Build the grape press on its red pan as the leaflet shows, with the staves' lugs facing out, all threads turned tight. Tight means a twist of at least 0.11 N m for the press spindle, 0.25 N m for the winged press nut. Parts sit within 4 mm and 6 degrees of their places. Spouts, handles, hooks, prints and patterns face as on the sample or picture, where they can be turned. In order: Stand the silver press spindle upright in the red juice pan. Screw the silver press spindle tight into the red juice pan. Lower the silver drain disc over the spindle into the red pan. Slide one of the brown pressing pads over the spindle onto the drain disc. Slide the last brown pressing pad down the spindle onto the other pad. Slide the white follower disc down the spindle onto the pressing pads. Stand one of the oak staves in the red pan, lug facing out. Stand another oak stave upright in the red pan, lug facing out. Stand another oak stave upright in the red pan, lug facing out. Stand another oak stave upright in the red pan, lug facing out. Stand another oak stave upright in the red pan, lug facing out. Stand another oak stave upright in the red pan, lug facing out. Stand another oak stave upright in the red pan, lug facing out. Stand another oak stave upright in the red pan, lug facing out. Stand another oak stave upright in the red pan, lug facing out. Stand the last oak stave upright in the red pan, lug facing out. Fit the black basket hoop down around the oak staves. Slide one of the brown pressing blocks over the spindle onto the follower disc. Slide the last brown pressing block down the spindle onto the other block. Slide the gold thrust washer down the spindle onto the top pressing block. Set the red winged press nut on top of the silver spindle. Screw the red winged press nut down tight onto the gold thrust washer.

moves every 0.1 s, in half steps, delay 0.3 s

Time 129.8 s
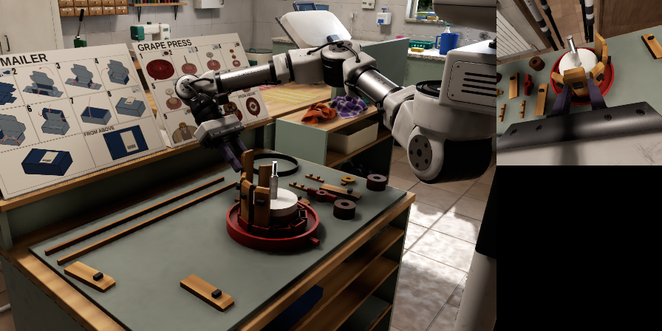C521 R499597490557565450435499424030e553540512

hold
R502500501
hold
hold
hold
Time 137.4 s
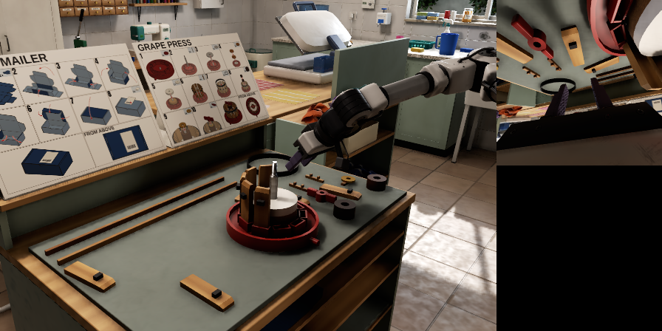C521 R530607512458577548425500434043e638544515

R500514500
hold
R500500500
hold
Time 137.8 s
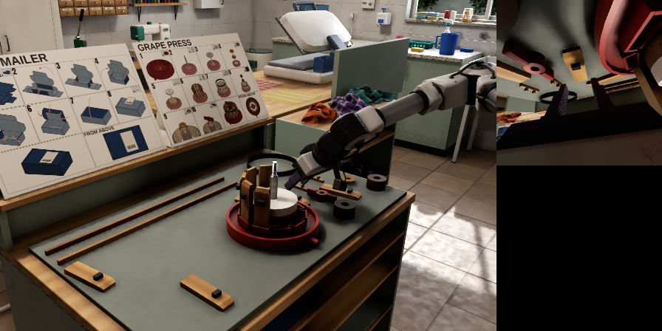C521 R530618512458577548425500434043e637552517

hold
R497512501e494500500
R494524504
R494534506
R494536506
R494528504
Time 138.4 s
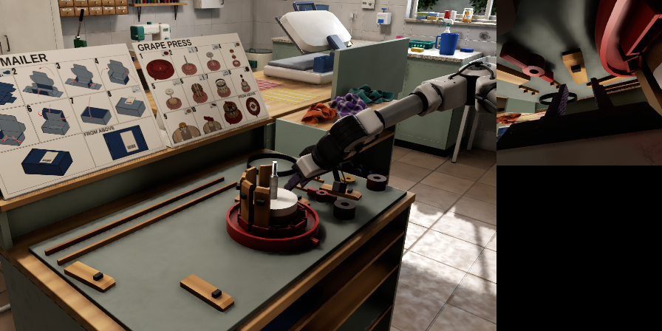C521 R530620513458577548425500434043e636553517

R497516503
hold
R500502500
R500500500500500500460
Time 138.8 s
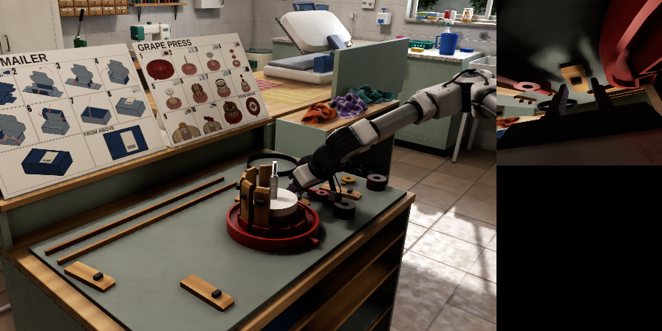C521 R528626514458577548425500434043e634556517

R500500500500500500460
R500502500500500500460
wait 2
R500500500500500500467
hold
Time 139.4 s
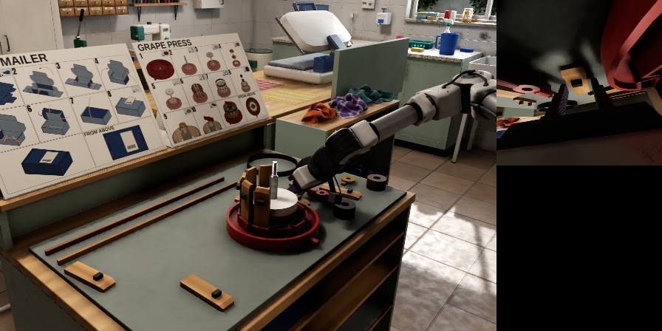C521 R529627514458577548425500434040e634557518

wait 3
R500494500498502499500
R500486500497504497500
R501474498490510492500
R501464496480518484500
R503458492466528477500
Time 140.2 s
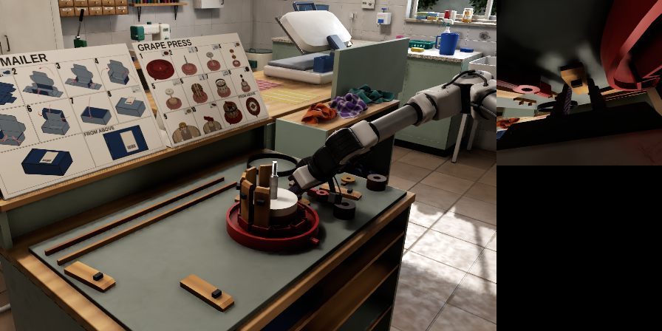C521 R528626514458577548425500434030e634557517

R505458487455536473500
R504460482448542473500
R503466480445544476500
R499472478442544479500
